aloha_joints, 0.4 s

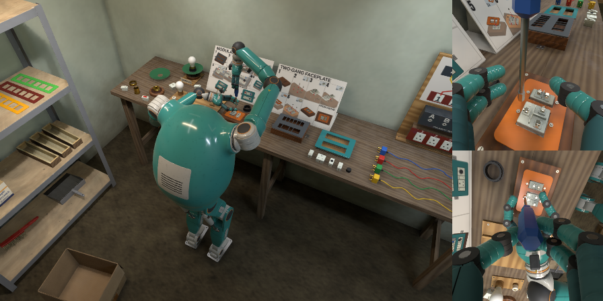R joints 116 26 -66 69 99 -101 -128, 495 59 1061, -3 3 -100, -95 -31 2, 11, tips 0 -15 145, 12 17 146, -12 11 146. L joints 32 37 -14 113 80 -52 53, 491 58 914, 37 -87 -33, -92 -39 -1, 50, tips 0 34 146, 12 -33 147, -12 -32 147. Torso joints 450. Base. Camera -874 -666 2171, 59 34 -73, 50 -87 0
[0.554, 0.637, -0.247, 1.972, 1.396, -0.908, 0.917, 0.39, 0.000, 0.034, 0.146, 0.012, -0.033, 0.147, -0.012, -0.032, 0.147, 2.017, 0.446, -1.143, 1.201, 1.726, -1.767, -2.234, 0.09, 0.000, -0.015, 0.145, 0.012, 0.017, 0.146, -0.012, 0.011, 0.146, 0.450, 0.000, 0.000, 0.000]

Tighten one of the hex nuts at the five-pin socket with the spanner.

[0.543, 0.651, -0.230, 1.969, 1.424, -0.913, 0.895, 0.40, 0.000, 0.034, 0.146, 0.012, -0.033, 0.147, -0.012, -0.033, 0.147, 2.010, 0.409, -1.107, 1.181, 1.687, -1.801, -2.811, 0.00, 0.000, 0.002, 0.137, 0.012, -0.003, 0.137, -0.012, 0.004, 0.144, 0.450, 0.000, 0.000, 0.000]
